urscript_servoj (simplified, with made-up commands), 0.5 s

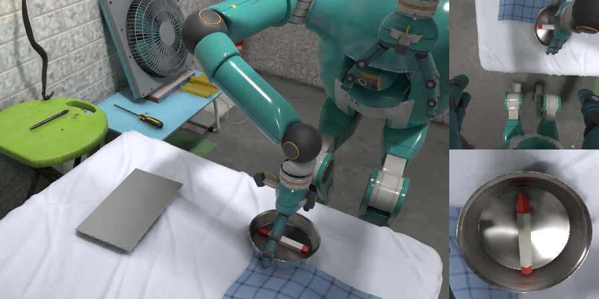R joints 126 46 -97 94 -91 68 76, 547 -43 37, -1 1 -100, -100 0 1, 126, tips 0 -93 133, 12 95 134, -12 96 134. L joints 151 60 -72 114 -62 99 0, 435 62 352, 0 0 -100, 0 -100 0, 126, tips 0 75 145, 12 -74 147, -12 -74 147. Torso joints 148. Camera 1195 126 718, -73 -36 -59, -48 87 6
right: servoj([2.1956, 0.8056, -1.6865, 1.6447, -1.5919, 1.1929, 1.3320])
right: rq_move(0)
right: set_thumb([0.000, -0.093, 0.133])
right: set_index([0.012, 0.095, 0.134])
right: set_middle([-0.012, 0.096, 0.134])
left: servoj([2.6287, 1.0474, -1.2521, 1.9835, -1.0795, 1.7247, 0.0040])
left: rq_move(0)
left: set_thumb([0.000, 0.075, 0.145])
left: set_index([0.012, -0.074, 0.147])
left: set_middle([-0.012, -0.074, 0.147])
set_torso([0.148])

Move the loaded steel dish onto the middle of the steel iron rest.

right: servoj([2.1881, 0.8031, -1.6888, 1.6404, -1.5994, 1.1866, 1.3312])
right: set_thumb([0.000, -0.083, 0.140])
right: set_index([0.012, 0.083, 0.140])
right: set_middle([-0.012, 0.086, 0.139])
